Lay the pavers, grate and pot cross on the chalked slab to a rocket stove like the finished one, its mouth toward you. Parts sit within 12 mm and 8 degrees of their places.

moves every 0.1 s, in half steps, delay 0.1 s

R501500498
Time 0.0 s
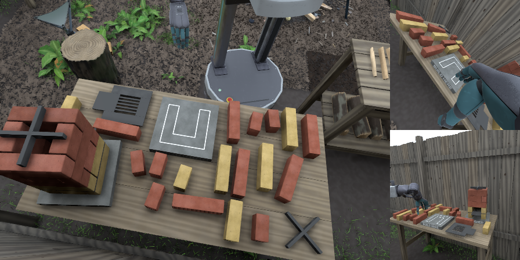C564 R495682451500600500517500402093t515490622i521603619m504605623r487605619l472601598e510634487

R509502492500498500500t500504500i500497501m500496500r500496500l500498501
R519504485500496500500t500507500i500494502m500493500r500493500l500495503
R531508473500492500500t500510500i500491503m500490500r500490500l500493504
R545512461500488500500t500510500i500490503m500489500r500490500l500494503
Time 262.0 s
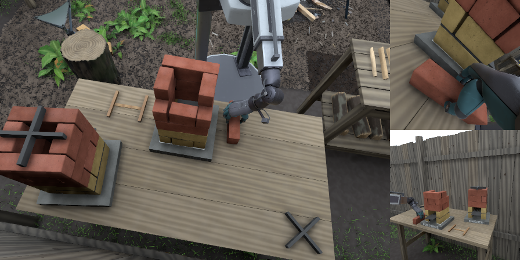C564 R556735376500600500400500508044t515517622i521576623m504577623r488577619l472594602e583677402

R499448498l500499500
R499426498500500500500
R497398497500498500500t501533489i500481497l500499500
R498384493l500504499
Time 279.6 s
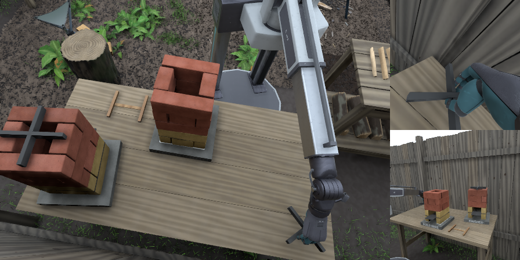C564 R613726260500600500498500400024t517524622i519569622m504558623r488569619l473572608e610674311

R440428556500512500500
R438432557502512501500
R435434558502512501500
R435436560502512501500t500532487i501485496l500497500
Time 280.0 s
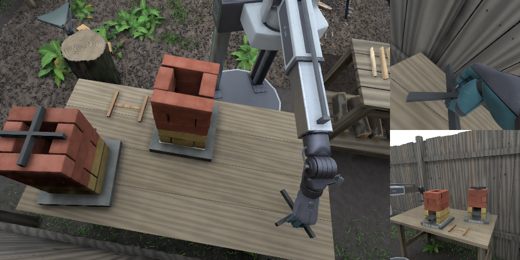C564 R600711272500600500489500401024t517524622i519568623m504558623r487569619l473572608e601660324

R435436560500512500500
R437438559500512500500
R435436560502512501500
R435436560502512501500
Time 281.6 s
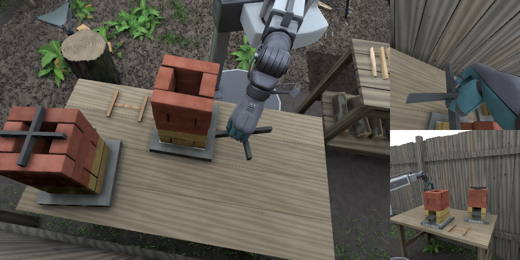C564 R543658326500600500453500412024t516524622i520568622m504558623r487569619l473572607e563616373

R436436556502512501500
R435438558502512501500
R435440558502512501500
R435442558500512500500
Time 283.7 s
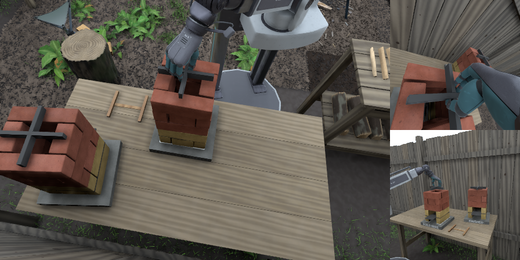C564 R498644368500600500430500428025t515524622i520568623m504558623r488569619l473572608e532603406

Rm501491496l497503500
R502496499
hold
R502496499
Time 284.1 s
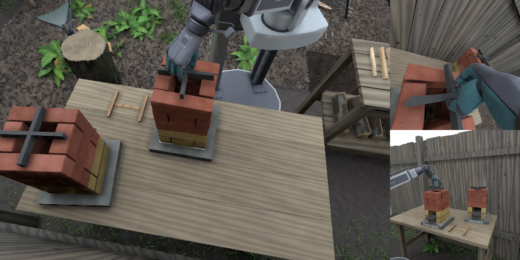C564 R498644368500600500430500428024t514524622i520568623m505559623r488571620l472575608e532603406

R502506499502500499500
R504516499
R504520499
R504518499502500501500t501531487i501487497m500490495l501499500
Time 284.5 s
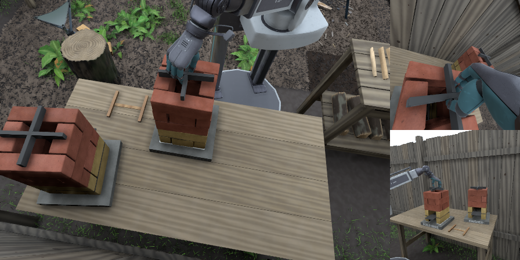C564 R499647368501600501430501428024t514524622i520568623m505559623r488571620l471575608e532605406

R502512499
R502506499502502501500
hold
hold
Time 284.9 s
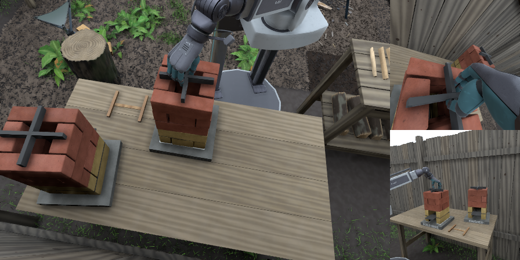C564 R499650368499600502430501429025t514524622i521568623m504559623r488571620l472575608e533608406

hold
R501496498500500500500
Rl502498500
hold
hold
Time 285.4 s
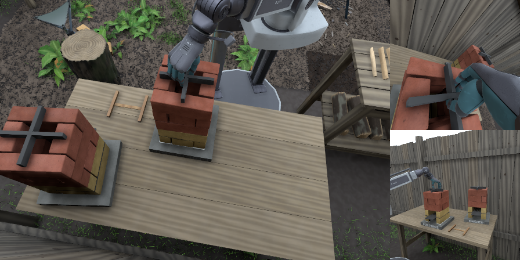C564 R499650368499600502430500429025t514524622i521568623m504559623r488571620l472575608e534608406

R501500498t500520494i500492499m500494498r500496499l501499500
Rt500503500i500499500m500499500r500499500l499500500
Rt500499500i500501500m500501500r500501500l499501500
hold
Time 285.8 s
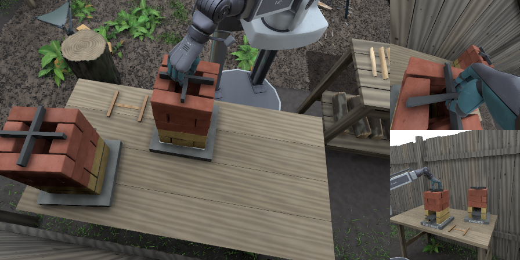C564 R499650368498600502430500429027t514522623i520569623m504560623r488571620l472575608e534608406

Rt500500499m500501499r500501500l500501500
Ri500501500r500501500l500502500
Rt500497499i500504500m500504500r500504500l500505499
Rt500495500i501510500m500512500r500507500l500509498
Rt500493500i501513500m500516500r500509499l500510498
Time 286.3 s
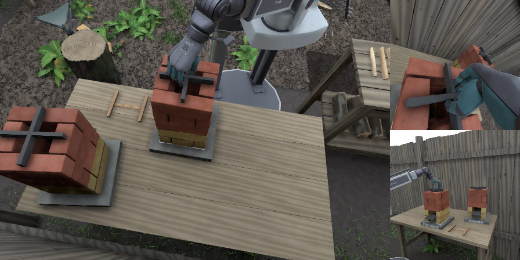C564 R499650368499600502430501429031t514520622i520571623m504562623r488574620l472577607e533608406

Rt500497500i500508500r499505500l500506498
Rt501500500i500502500r499501500l500501500
Rt501502500i500498500r500498500l500498501
Ri500497500r500497500l501497501
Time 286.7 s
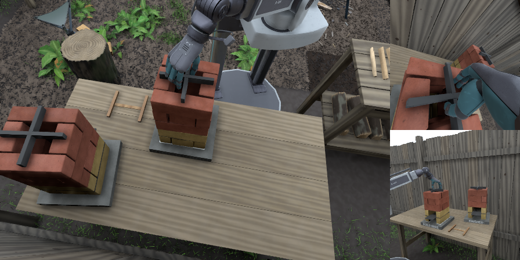C564 R499650368499600502430501429049t515516622i521582623m504577623r487581620l472586605e533608406

Ri500497500l501497501
Rt500501500i500497500l500497501
Rl500497501
hold
hold
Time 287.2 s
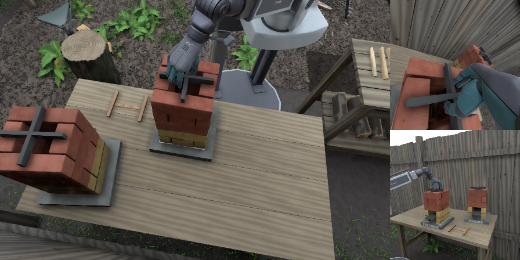C564 R499650368499600502430501429046t515517622i521578623m504578623r487578620l472581607e533608406

R501488496501500498500t500498500i500502500m500502500r500502500l500501500
R501474498t500494500i500506500m500506500r500505500l500505499
R504458501t500491500i500509500m500509500r500509500l500508498
R509442505t500489500i500509500m500510500r500510500l500508498
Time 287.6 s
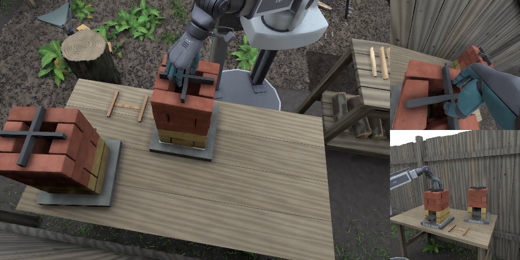C564 R499646368500600502430501429053t515514622i521581623m504581623r487582620l473583606e533606405

R518426516t500489500i500511499m500511500r500511500l500508497
R528418527t500491500i500509499m500509500r500509500l499508497
R538418536
R544422542
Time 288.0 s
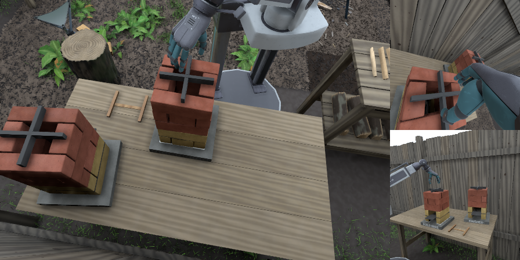C564 R503629373500600502430501429077t515502622i521594622m504594623r487594620l472593603e536593409

R547426547
R547430547
R544438542
R539446536
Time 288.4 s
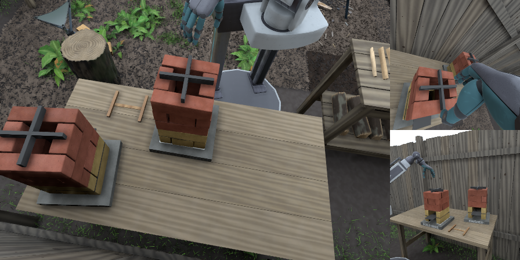C564 R513613383499600501430501429080t515500622i521595622m504595623r487596620l472595602e544580417

R530458527
R520472518
R510486507
hold
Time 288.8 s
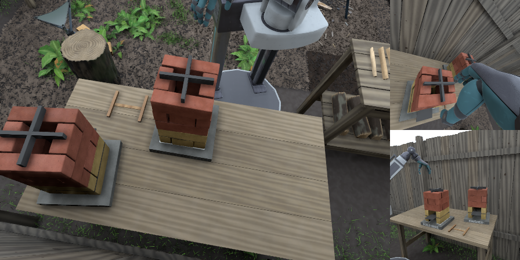C564 R519605389500600502430501429080t515500622i521595622m504595623r487596620l472595602e549573423

R499500498
hold
hold
hold
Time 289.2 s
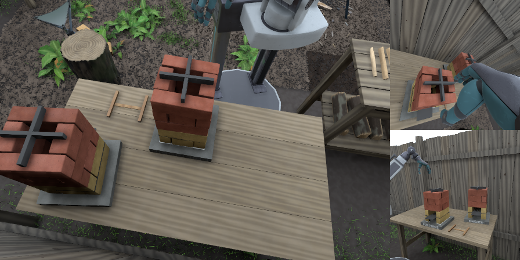C564 R519605389500600502430501429080t515500622i521595622m504595623r487596620l472595602e549572423

hold
hold
hold
hold
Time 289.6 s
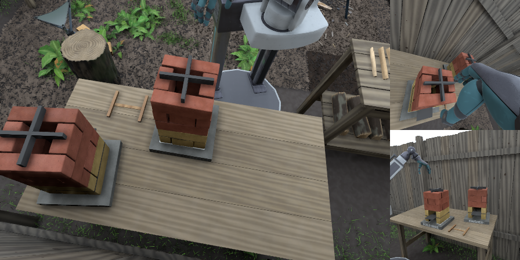C564 R519605389500600502430501429080t515500622i521595622m504595623r487596620l472595602e549572423

hold
hold
hold
hold
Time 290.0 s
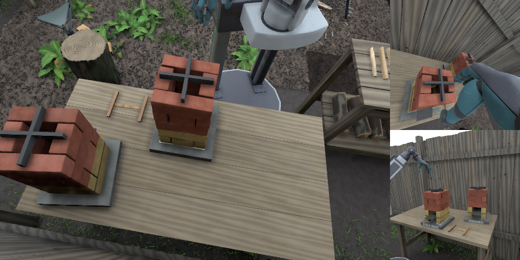C564 R519605389500600502430501429080t515500622i521595622m504595623r487596620l472595602e549572423

done
